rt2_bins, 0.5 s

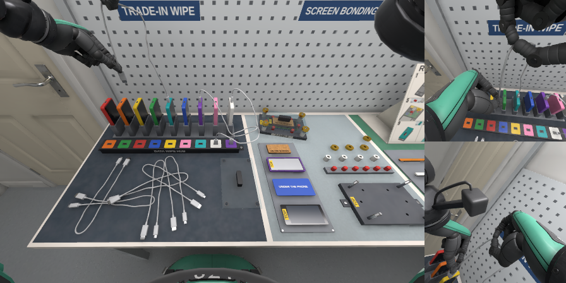R 558 230 442, 37 43 -82, 55 61 57, 0, tips 18 38 107, 19 51 108, 6 45 63, -10 43 56, -22 42 51. L 539 253 317, 20 -51 -84, -92 -39 1, 0, tips 15 -38 125, 17 -51 125, 6 -44 69, -9 -40 61, -21 -39 56. Base. Head 0 43. Camera 118 0 488, 67 0 -74, 0 -100 0

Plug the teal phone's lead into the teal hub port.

0 123 119 118 129 131 131 255 128 128 128 128 128 128 128 128 128 128 128 128 128 128 128 127 124 122 128 129 127 255 128 126 127 128 131 127 128 128 126 127 127 126 128 127 126 128 128 128 128 128
